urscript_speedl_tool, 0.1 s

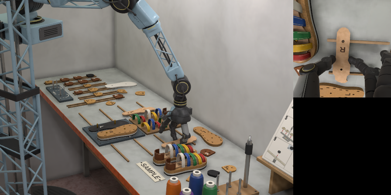R 160 997 2000, 0 100 0, -48 0 88, 36, tips 0 -31 175, 30 115 165, 0 28 177, -30 112 167. Base. Camera 1020, 0 36 93, 100 -1 0

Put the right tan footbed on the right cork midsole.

speedl(in_tool([0.022, 0.018, -0.095, 0.00, 0.00, 0.00]), a=5)
rq_move(219)
set_thumb([0.000, 0.000, 0.000])
set_index([0.000, -0.024, 0.012])
set_middle([0.000, 0.009, 0.004])
set_ring([0.000, 0.000, 0.000])
set_base([0.000, 0.000, 0.00])
